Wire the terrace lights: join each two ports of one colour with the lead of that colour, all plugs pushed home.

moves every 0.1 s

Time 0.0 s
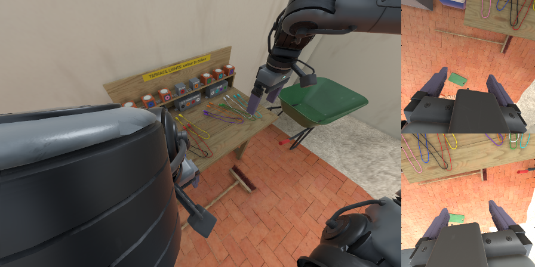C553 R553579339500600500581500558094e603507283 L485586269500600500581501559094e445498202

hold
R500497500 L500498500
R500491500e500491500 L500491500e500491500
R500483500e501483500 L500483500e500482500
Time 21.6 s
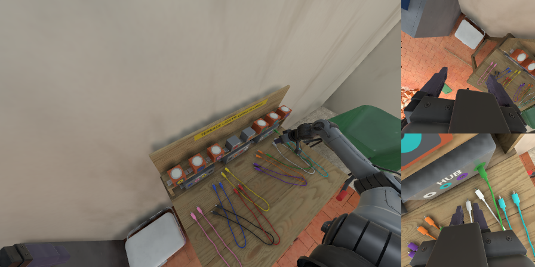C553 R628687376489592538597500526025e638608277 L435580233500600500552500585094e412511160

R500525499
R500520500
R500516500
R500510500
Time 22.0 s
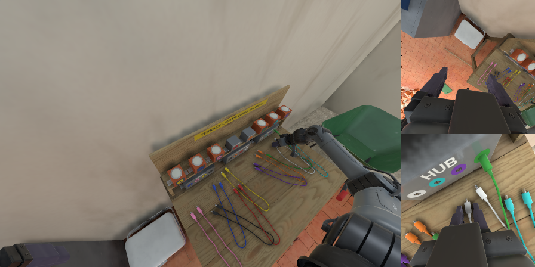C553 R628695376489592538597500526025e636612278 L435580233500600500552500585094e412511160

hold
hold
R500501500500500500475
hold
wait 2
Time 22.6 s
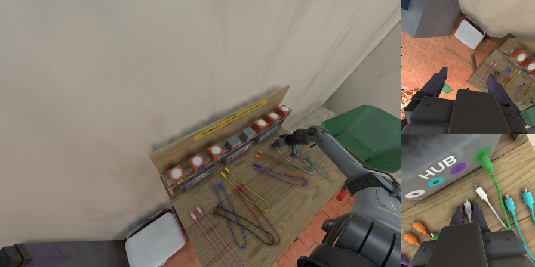C553 R628695376490592538597500526020e635612278 L435581233500600500552500585094e411511160

hold
R499501499500500500500
hold
hold
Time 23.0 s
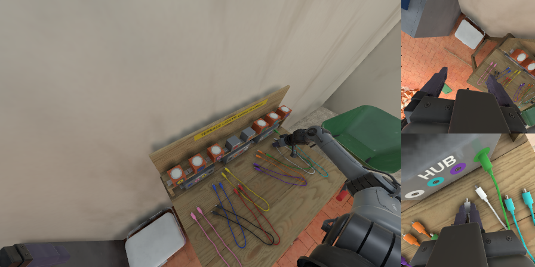C553 R628695376490592539597500526012e635612278 L435581233500600500552500585094e411511160

R499493500
R498483499
R497470499500499500500
R493461497500497500500
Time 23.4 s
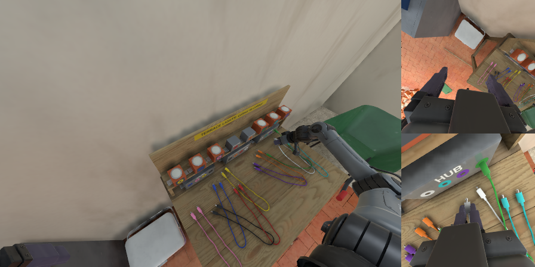C553 R627686375489592538596500527012e637610276 L435580233500600500552500585094e412511160

R485457492499495500500
R478459488499494500500
R470467483499493500500e507492492
R464476479499492500500e508488493
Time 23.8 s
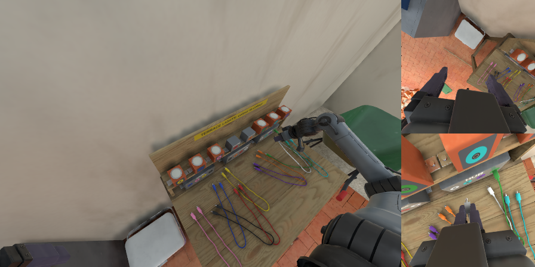C553 R616670369486592537593500536012e641606273 L435581233500600500552500585094e411511160

R459487477499492500500e506492494
R456496475499493500500
R455502474498493500500
R456506475499493500500
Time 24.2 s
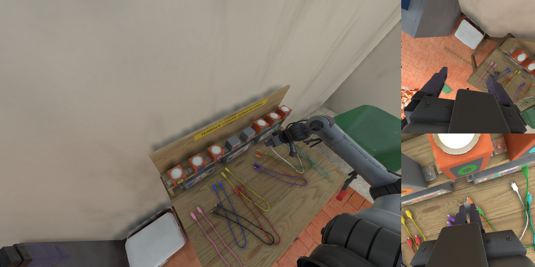C553 R597668358483593533589499546012e642604271 L435580233500600500552500585094e412511160

R460516479499493500500
R466527481499493500500
R474531488499494500500e497504503
R482531494500496500500e497503504
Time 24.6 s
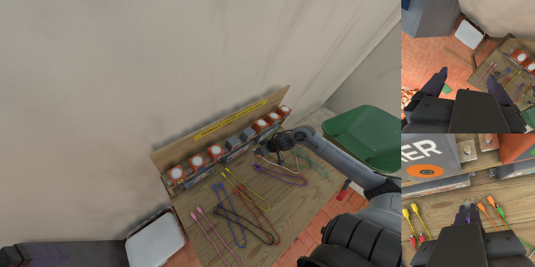C553 R583680351481593530584500554012e641607271 L435580233500600500552500585094e412511160

R490525499500498500500
R495517501
R499508502
R500502501
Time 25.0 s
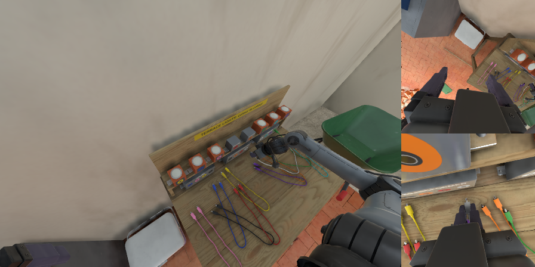C553 R581686352480593530584500555012e640608273 L435580233500600500552500585094e412511160

hold
hold
hold
R497500504
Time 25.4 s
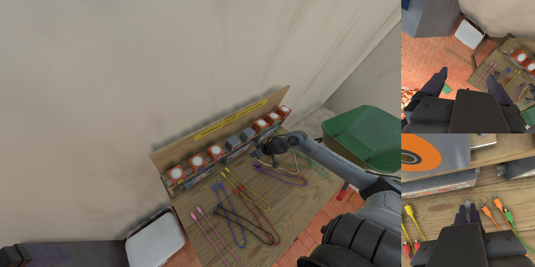C553 R581686352480593530584500555012e640608273 L435580233500600500552500585094e412511160

R493500509
R492500511
R493500510
R494500509
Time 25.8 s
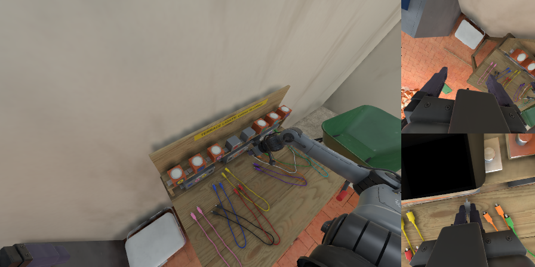C553 R578686356481593530584500555012e637608278 L435580233500600500552500585094e412511160

R494499509
R494498509
R494498510
R492497513
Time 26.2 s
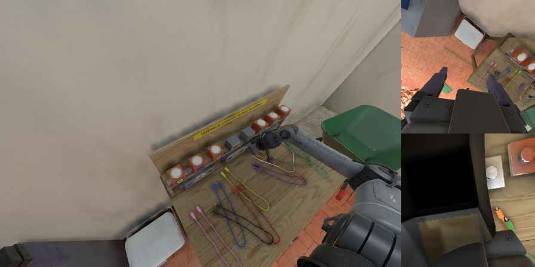C553 R576686358481594529583500555012e635607282 L435581233500600500552500585094e411511160

R490497516
R489496518
R489495518
hold
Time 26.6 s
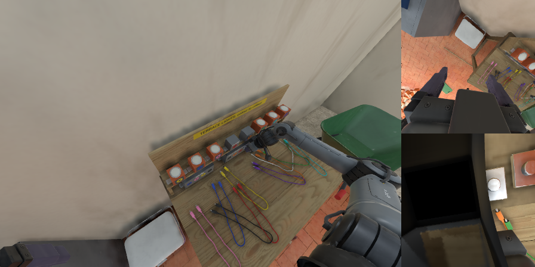C553 R575686360483595526583500555012e633607287 L435581233500600500552500585094e411510161

hold
R493496512
R496498507
R498499503
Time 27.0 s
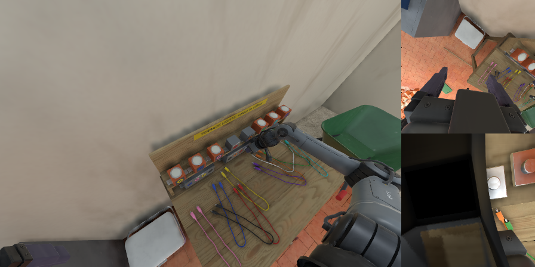C553 R576686359482594528584500555012e634607285 L435581233500600500552500585094e411511160

R500499501
R500499500
hold
hold
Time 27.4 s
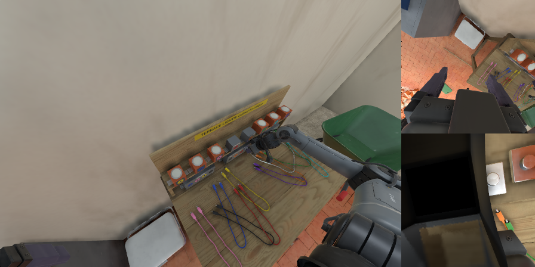C553 R576686359481594530584500555012e635607282 L435580233500600500552500585094e412511160

R500499500501500501513
hold
hold
hold
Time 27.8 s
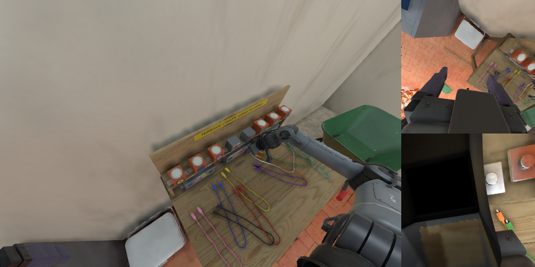C553 R576686359480593530584500555025e636607282 L435580233500600500552500585094e412511160

R500499500500500500500
hold
R500499500
R502494497
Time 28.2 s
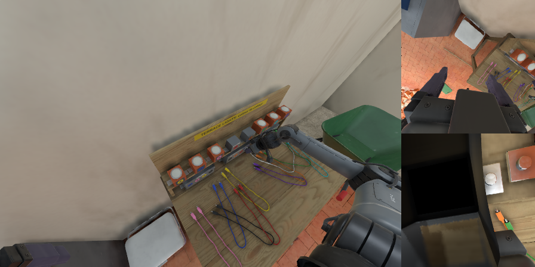C553 R576685359480593530584500555025e636607282 L435580233500600500552500585094e412511160

R506488495
R516485499500501500500
R528485506500503500500
R537490514501504501500
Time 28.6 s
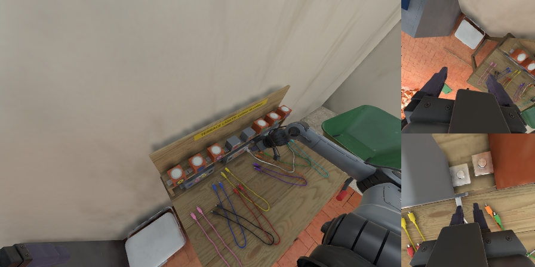C553 R585679360481593531585500552025e639605278 L435580233500600500552500585094e411511160

R541496519501504501500e505494495
R543499521501504500500e503493500
R544499523501504500500
R543500522501505500500
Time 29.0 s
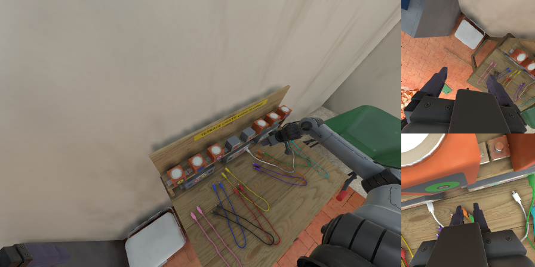C553 R604679370482593533588500547025e640603277 L435581233500600500552500585094e411511160

R543500522501505500500
R543499522501505500500
R543498522501505500500
R540499520501504500500
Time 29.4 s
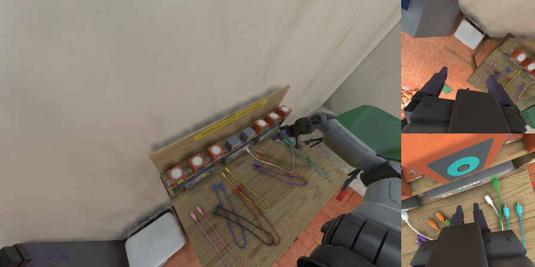C553 R623678379484592536591500540025e639600281 L435581233500600500552500585094e411511160

R535500518501503500500
R526500513500503500500
R517499508
R508500504
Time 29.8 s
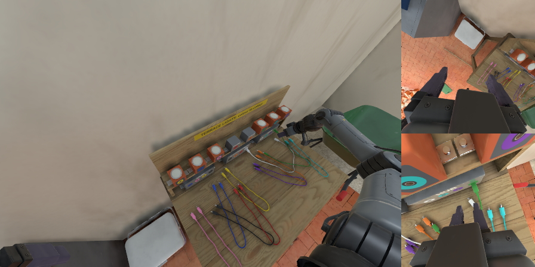C553 R633678384484592536593501538025e637596287 L435581233500600500552500585094e411511160

R502500501501501499500
hold
R500501499500500500500
hold
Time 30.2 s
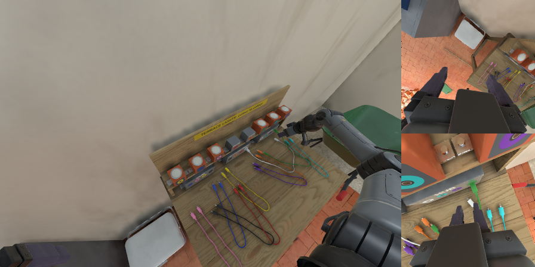C553 R633678384485592537593500537025e637596287 L435581233500600500552500585094e412511160

hold
R500511492500499500506
R500522486
R499529493
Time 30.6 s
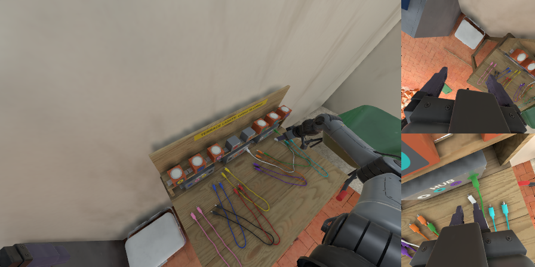C553 R633685381485592537593500538029e637599285 L435581233500600500552500585094e411511160

R499528507
R503518512
R508508509
R508507505
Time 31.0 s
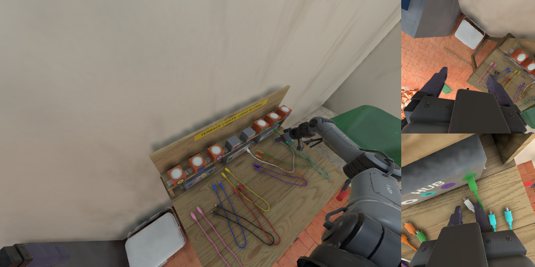C553 R635692385485592537592500538031e633602290 L435581233500600500552500585094e412511160

R504509504
R500510504
R499509503
R499505502
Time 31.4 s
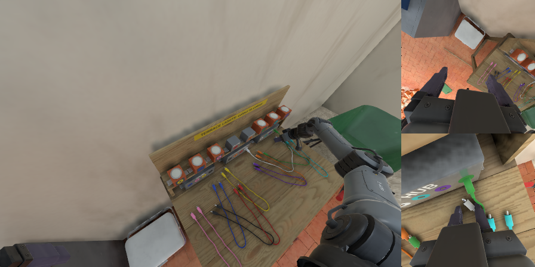C553 R635695386485592537593500538031e629604293 L435581233500600500552500585094e411511160

R499504500499500500469
hold
hold
hold
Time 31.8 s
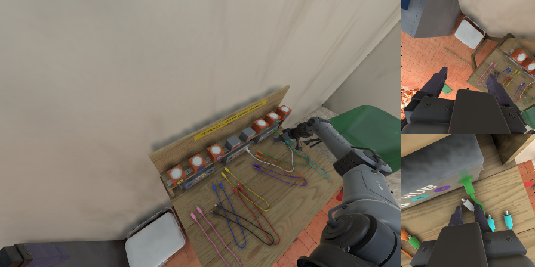C553 R636695387486592537593499538022e628604294 L435581233500600500552500585094e411511160

hold
hold
hold
hold
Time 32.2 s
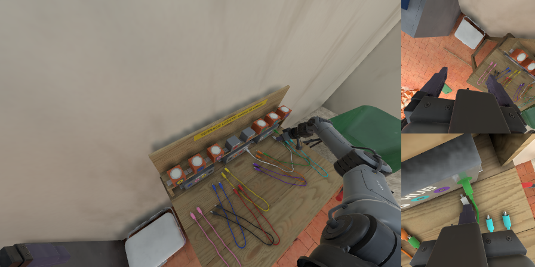C553 R636694387485592537593500538000e628604294 L435581233500600500552500585094e411511160

R496507497
hold
hold
R499502497500500500516
R503497496
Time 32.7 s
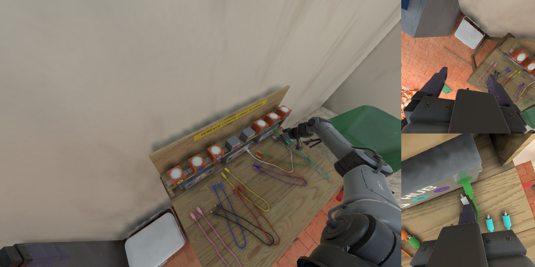C553 R636694387485592537592499538000e629604293 L435581233500600500552500585094e411511160

R506496494499498500500
R507496494500496500500
R505500496500497500500
R502504497
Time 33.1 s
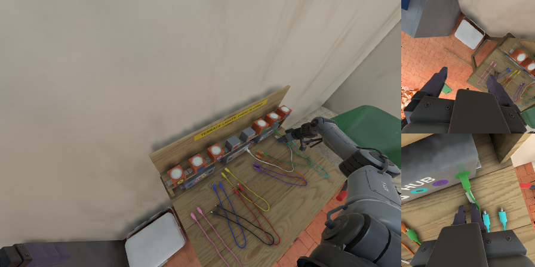C553 R639693384484592536591500542016e631602293 L435580233500600500552500585094e411511160

R500506499
R500508500
R500506500
hold
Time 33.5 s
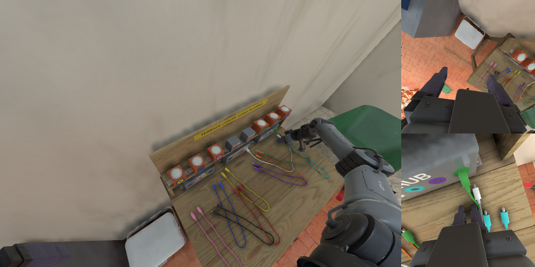C553 R639696384483592536591500542016e629604294 L435580233500600500552500585094e412511160

R500502500500500500484
hold
hold
hold
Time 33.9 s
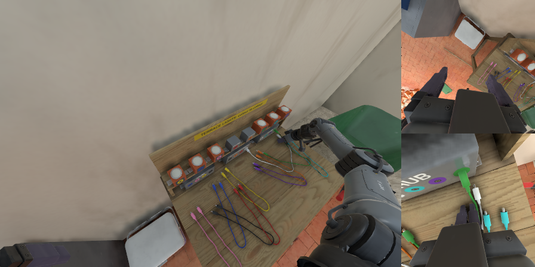C553 R639696384483592536591500542001e629604294 L435581233500600500552500585094e411511160

hold
hold
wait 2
R501493498
R501486497
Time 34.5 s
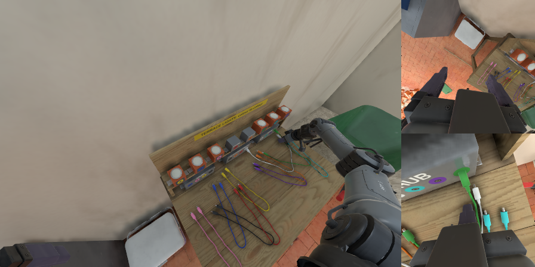C553 R639695384483592536591500542000e630603293 L435580233500600500552500585094e412511160

R501489499e505498495
R500496500e497510498
Re493517498
Re492518499
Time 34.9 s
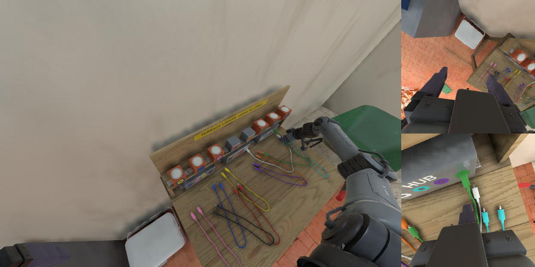C553 R639692384483592536591500542000e630606291 L435581233500600500552500585094e411511160

R500501500e491518500
Re490517500
R499501500e490516500
Re490515500
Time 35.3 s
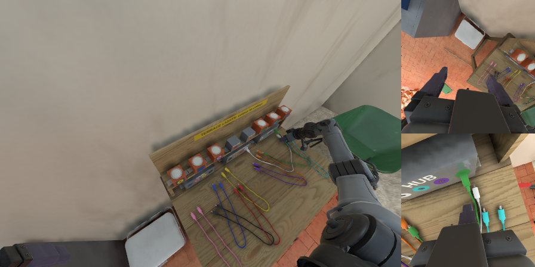C553 R639692384483592536591500542000e626613291 L435581233500600500552500585094e412511160

Re489515500
Re489515500
R499500500e488516500
R499500500500500500500e486516500
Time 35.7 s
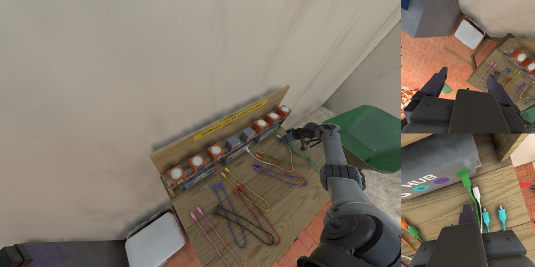C553 R639692384483592536591500542000e621620291 L435581233500600500552500585094e411511160

Re485516501
Re484516501
Re482516501
R500500500500500500518e481514502
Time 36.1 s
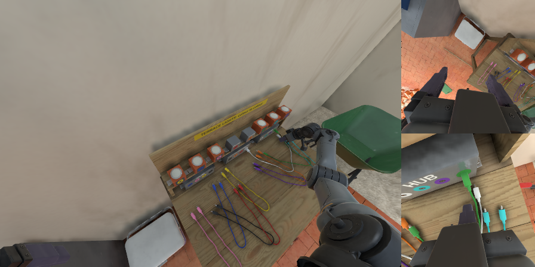C553 R639692384483592536591500542000e614626291 L435580233500600500552500585094e412511160

R501487498e486508503
R504469497500499500500e495499506
R512469505500494499500e510480513
R519483517500488500500e523457521
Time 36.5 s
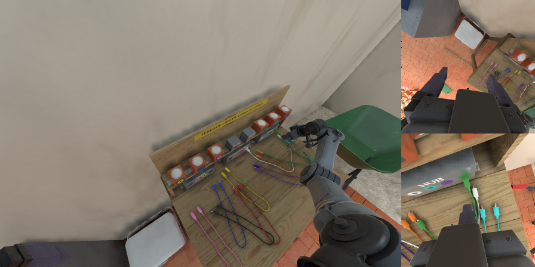C553 R640684383482592536590500544000e612625294 L435581233500600500552500585094e412511160

R518492519500488500500
R513496512500492500500
R507500504500495500500
hold
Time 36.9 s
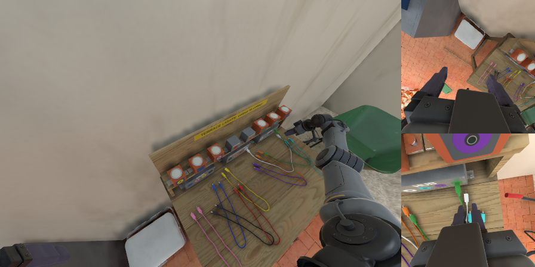C553 R647680389476592532582501557018e619609301 L435580233500600500552500585094e412511160

hold
hold
hold
hold
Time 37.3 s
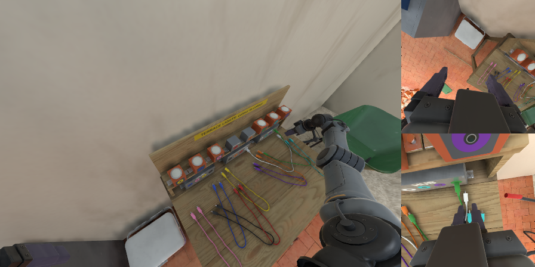C553 R647680389477592533582500558018e619608301 L435580233500600500552500585094e412511160

R504513497500502500500
R506526495500503500500
R502527497
R497520503500501499500e493507502
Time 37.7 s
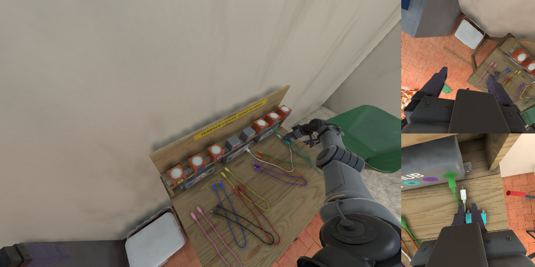C553 R648690388477592533583500555018e619609301 L435580233500600500552500585094e412511160

R493511504e491513499
R491505500e494512497
R493505499
R496507501
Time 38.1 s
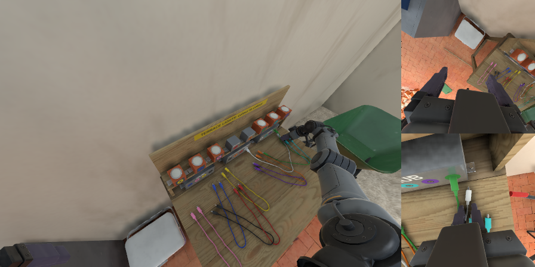C553 R645692389478592533584500555018e616613300 L435581233500600500552500585094e411511160

R497509502
R498510501e498499502
Re498501501
R499502500
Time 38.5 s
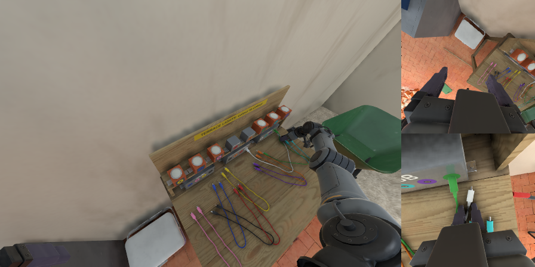C553 R645695389478592533583500555018e615613301 L435581233500600500552500585094e411511160

R499502500500500500482
hold
hold
hold
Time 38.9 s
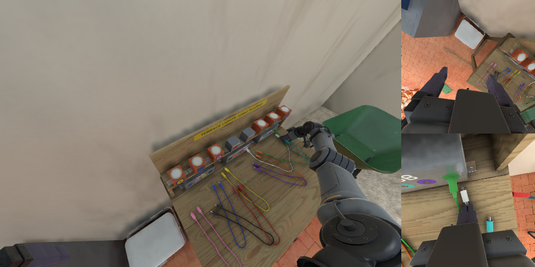C553 R645695389478592533584500555002e615613301 L435581233500600500552500585094e411511160

hold
hold
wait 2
R503496497
R507488494
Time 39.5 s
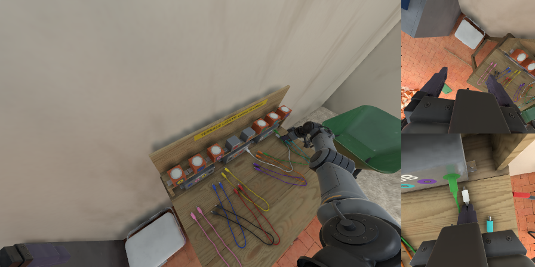C553 R645695389478592533584500555002e616613301 L435581233500600500552500585094e411511160

R511477490
R510471486e506509489
R498471479500497501500e500517487
R484476474500493501500e493521489
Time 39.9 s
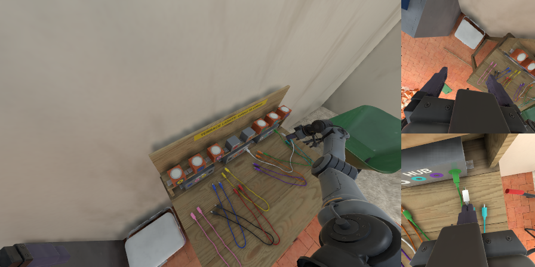C553 R648683383478592533583499556002e617618296 L435581233500600500552500585094e411511160

R477488477499492501500e488518495
R476499483499492501500e483516500
R476501489500492500500e470518507
R476506488500493500500e457520511
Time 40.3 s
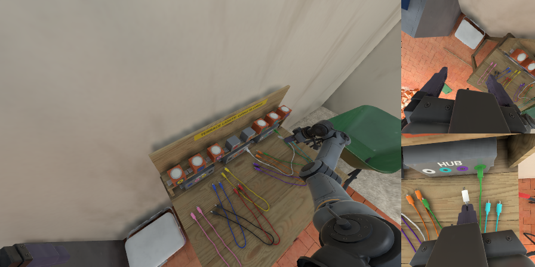C553 R638680375474592531576499566002e608627295 L435580233500600500552500585094e411511160

R478515486499494501500e460519506
R484522487499496501500e474518497
R493525490500498500500e488517488
R499524493e496515485
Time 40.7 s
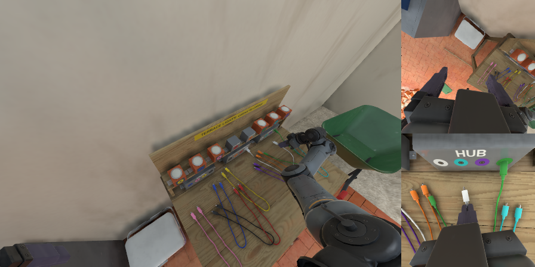C553 R631689369472592528571500570002e597634295 L435580233500600500552500585094e412511160

R500520495e498511488
R500514497500500500521e497507492
hold
R501501500
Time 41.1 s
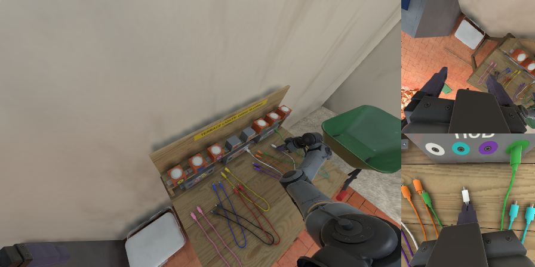C553 R631695368471592528571500570002e596638291 L435581233500600500552500585094e412511160

hold
hold
hold
hold
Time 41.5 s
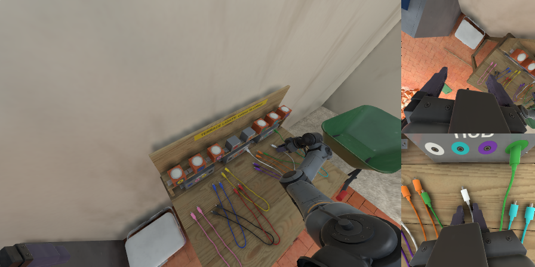C553 R632695368472592528571500570023e596638291 L435581233500600500552500585094e411511160

hold
R498500502500497500500
R496500504500495500500
R494500506500494500500
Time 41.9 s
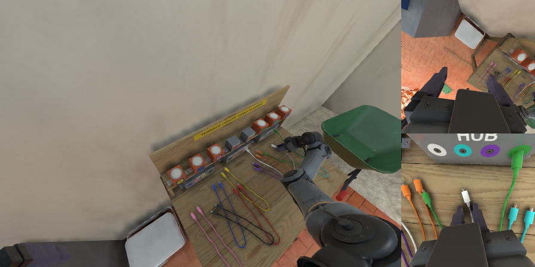C553 R631695368471592527569500573023e597637291 L435581233500600500552500585094e411511160

R494500506500493500500
R494500506500493500500
R494501507500493500500
R492501507500495500500
